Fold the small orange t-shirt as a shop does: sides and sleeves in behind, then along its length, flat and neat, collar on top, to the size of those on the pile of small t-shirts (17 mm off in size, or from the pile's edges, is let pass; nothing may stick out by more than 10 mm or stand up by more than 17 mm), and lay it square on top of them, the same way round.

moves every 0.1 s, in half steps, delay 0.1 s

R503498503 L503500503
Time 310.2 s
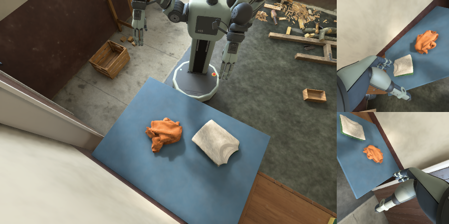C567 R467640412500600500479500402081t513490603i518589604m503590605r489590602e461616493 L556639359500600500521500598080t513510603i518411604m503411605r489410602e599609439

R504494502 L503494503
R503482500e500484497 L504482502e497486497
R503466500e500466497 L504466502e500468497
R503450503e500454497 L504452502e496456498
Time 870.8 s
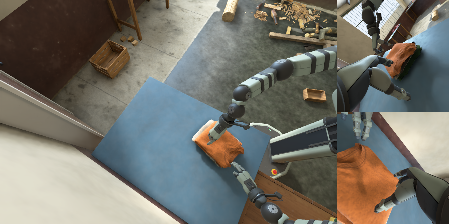C567 R554699296500600500429500430061t513489603i513589604m505536562r492534555e623646359 L578704252486594530541533415080t512511603i520412605m505411605r492466556e616607215

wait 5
Ri501500500m500500504r500500501
Ri502500500m499503519r500499514
Ri504500500m498522536r499512536
Rm498542536r498537544
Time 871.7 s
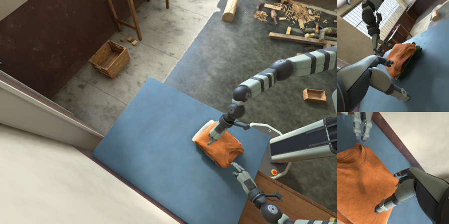C567 R554699296500600500429500430061t513489603i514589604m505536569r492533559e623646359 L578704252486594530541533415080t512511603i520412605m505411605r492466556e616607215

Rm499549522r498550531
Rm500527507r499544511
Rm500516500r500521500
Rr500511498
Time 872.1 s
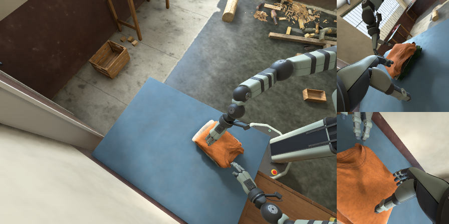C567 R554699296500600500429500430081t513489603i517589604m503583606r489579604e623646359 L578704252486594530541533415080t512511603i520412605m505411605r492466556e616607215

hold
hold
hold
hold
hold
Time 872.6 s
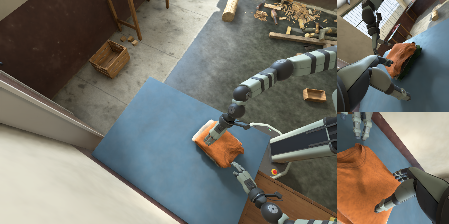C567 R554699296500600500429500430081t513489603i517589604m503589605r489590602e623646359 L578704252486594530541533415080t512511603i520412605m505411605r492466556e616607215

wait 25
R503504503
R503508503
R504514502
R504516502
R504518502
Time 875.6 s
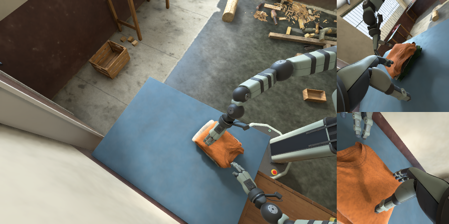C567 R554701296500600500429500430081t513489603i517589604m503590605r489590602e623646358 L578704252486594530541533415080t512511603i520412605m505411605r492466556e616607215

R504518502
R504520502
R504520502
R503518503
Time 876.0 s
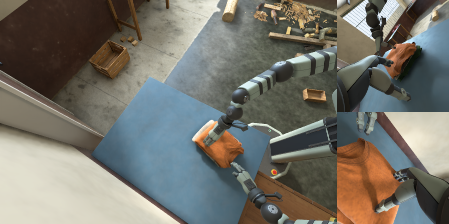C567 R554706296500600500429500430081t513489603i517589604m503590605r489590602e623648358 L578704252486594530541533415080t512511603i520412605m505411605r492466556e616607215

R504518502
R504516502
R505514503t500501500
Ri501500501
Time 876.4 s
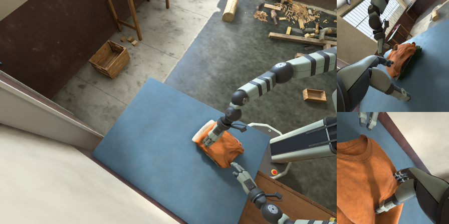C567 R554709296499600499429499430081t512488603i517589604m503589605r489590602e624648357 L578704252486594530541533415080t512511603i520412605m505411605r492466556e616607215

Rt501502501
hold
Ri501499500m501500501
Rt502502501
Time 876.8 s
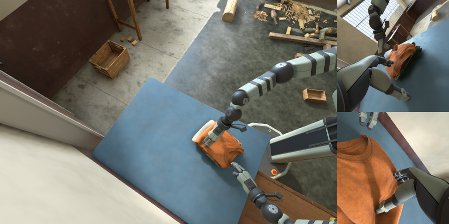C567 R554709296499600499429499430081t512488603i517589604m503589605r489590602e624649357 L578704252486594530541533415080t512511603i520412605m505411605r492466556e616607215

Rm501501501
hold
Rt502503501i501498500
Ri500497501
Ri500495501
Ri500494502
Rt501503501i500493502m500502500
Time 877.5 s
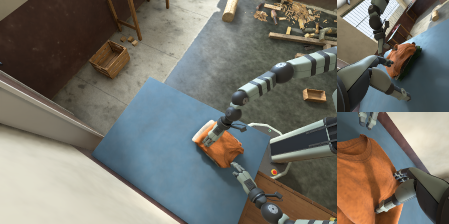C567 R554709296499600499429498430081t513489603i518588604m504589606r489590602e624649357 L578704252486594530541533415080t512511603i520412605m505411605r492466556e616607215

Ri500492502
Ri500492502
Rt501504501i500491502
Ri500491502
hold
Rt502504501i500492501
Ri500493501
Rm499502499
Rt501505501
hold
Rt501505501
hold
Rt501503500
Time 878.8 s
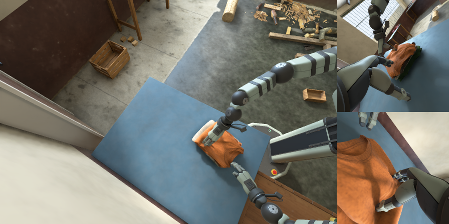C567 R554709296499600499429498430081t513492603i517581606m503590605r489590602e624649357 L578704252486594530541533415080t512511603i520412605m505411605r492466556e616607215

Rt501502500
hold
hold
Ri501493501m500502500
Rm500502500
Rm500502501
hold
hold
Rm499502500
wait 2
R505508506
R505506506
R502504506
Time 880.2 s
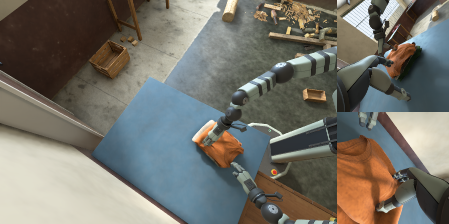C567 R554709296499600499429498430081t513492603i517581606m503590606r489590602e624649357 L578704252486594530541533415080t512511603i520412605m505411605r492466556e616607215

hold
R502506509
R500506510502498499500m499502499
R499506511i500495501
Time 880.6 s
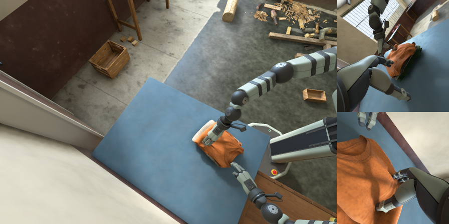C567 R554709296499600499429499429080t514492603i518579606m504590606r489590602e624648357 L578704252486594530541533415080t512511603i520412605m505411605r492466556e616607215

R499504511
R499504511t499501500
R499506511m499501500
R499504511502500499500t498501500i499497501
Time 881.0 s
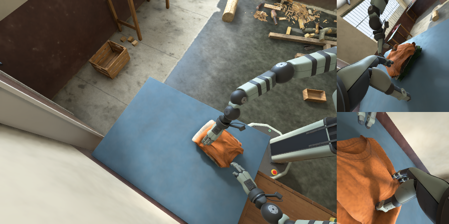C567 R553709297499600499430499429079t515493603i519578607m503591605r489590602e623647356 L578704252486594530541533415080t512511603i520412605m505411605r492466556e616607215

hold
R500506510t498501500m499500500
Ri498498500
Ri498500500
Rt498501500i498501499
Ri498501499m499499501
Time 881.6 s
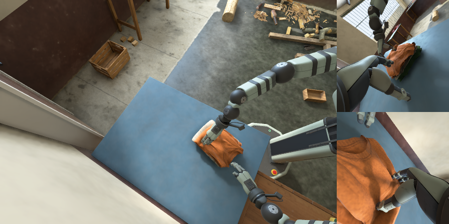C567 R553709297499600499430499428078t514494603i518578607m503591605r489590602e623647356 L578704252486594530541533415080t512511603i520412605m505411605r492466556e616607215

Ri498502499
Rm500499501
hold
Rm500498500
hold
hold
Rt499500500i499500500
hold
Rm499498500
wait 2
Rt500501500m500498501
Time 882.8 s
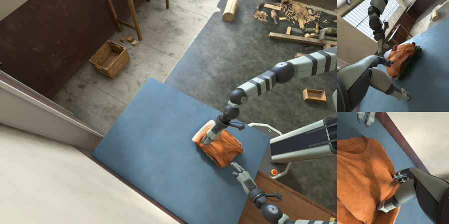C567 R553709297499600499430499428079t513494603i517580606m503590605r489590602e623647356 L578704252486594530541533415080t512511603i520412605m505411605r492466556e616607215

hold
Ri500499500
Rt499500500
hold
hold
Rm499497501
R503504507t500501500
Ri499498500
Ri499498501m500498500
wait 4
